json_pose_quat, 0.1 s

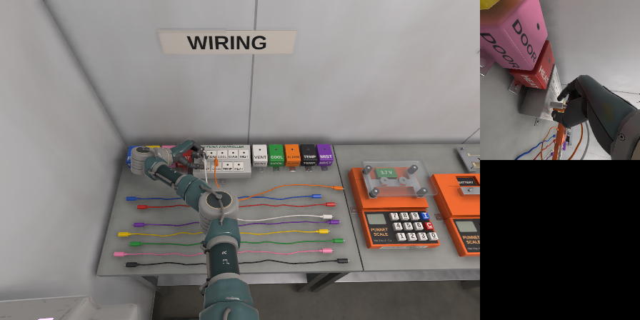R 655 -61 67, -15 -76 -63, 96 -26 8, 12, tips 14 28 124, 15 66 125, 6 44 73, -10 41 65, -21 39 59. Base. Camera 114 -176 910, 54 -2 -84, -2 -100 1
{"arm": {"position": [0.655, -0.061, 0.067], "rotation": [0.289, 0.727, 0.536, -0.315], "gripper": 0.012, "thumb": [0.014, 0.028, 0.124], "index": [0.015, 0.066, 0.125], "middle": [0.006, 0.044, 0.073], "ring": [-0.010, 0.041, 0.065], "little": [-0.021, 0.039, 0.059]}, "base": [0.000, 0.000, 0.000]}

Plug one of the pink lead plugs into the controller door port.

{"arm": {"position": [0.659, -0.040, 0.092], "middle": [0.006, 0.044, 0.074], "ring": [-0.010, 0.040, 0.065]}}
